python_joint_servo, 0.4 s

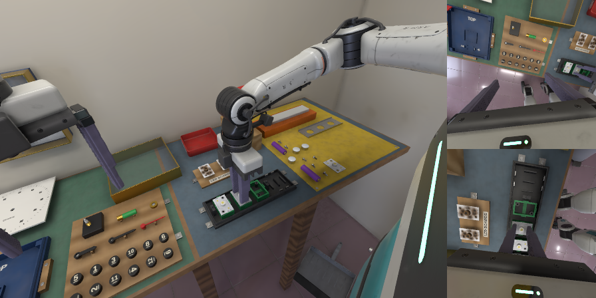R joints 81 39 -98 109 -101 80 3, 411 -146 36, 0 0 -100, -93 37 0, 28. L joints 108 34 -96 93 -75 93 -122, 478 156 243, 0 0 -100, 0 -100 0, 128. Torso joints 392. Base. Camera 179 126 474, 56 -55 -62, -74 -66 -9
right.servo_j([1.407, 0.676, -1.705, 1.899, -1.768, 1.390, 0.060])
right.gripper.move(0.028)
left.servo_j([1.892, 0.602, -1.679, 1.625, -1.304, 1.631, -2.123])
left.gripper.move(0.128)
torso.move(0.392)
base.move(0.000, 0.000, 0.000)

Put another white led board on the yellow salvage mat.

right.gripper.move(0.000)
